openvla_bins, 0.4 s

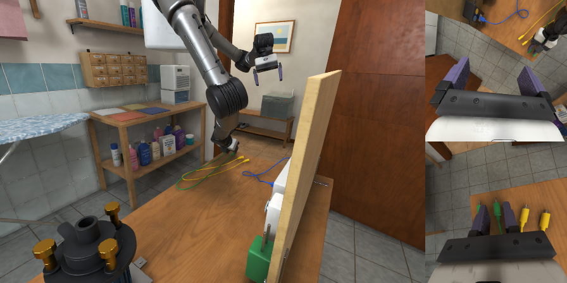R 106 38 1038, 41 38 83, 83 23 -51, 28. L 256 -280 898, 14 99 3, -93 12 34, 94. Base. Camera 462, 3 -93 -37

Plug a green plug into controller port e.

130 139 137 128 127 130 75 128 128 128 128 128 128 255 128 128 128
